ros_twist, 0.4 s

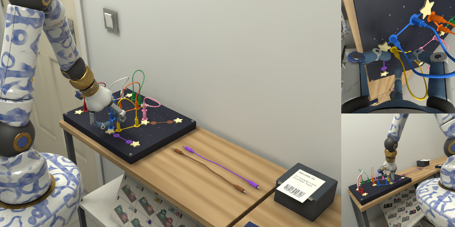R 448 116 71, 46 -11 -88, 84 -27 47, 33, tips 0 -26 134, 21 12 132, -21 12 132. Base. Camera -247 -901 788, 59 64 -50, 72 -69 -2

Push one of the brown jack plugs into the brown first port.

twist: {linear: {x: -0.027, y: -0.002, z: 0.184}, angular: {x: 0.05, y: 0.01, z: -0.06}}
gripper: {position: 0.040}
thumb: {thumb_x: 0.000, thumb_y: 0.002, thumb_z: -0.004}
index: {index_x: 0.000, index_y: 0.000, index_z: 0.000}
middle: {middle_x: 0.001, middle_y: -0.003, middle_z: -0.001}
cmd_vel: {linear: {x: 0.000, y: 0.000}, angular: {z: 0.000}}
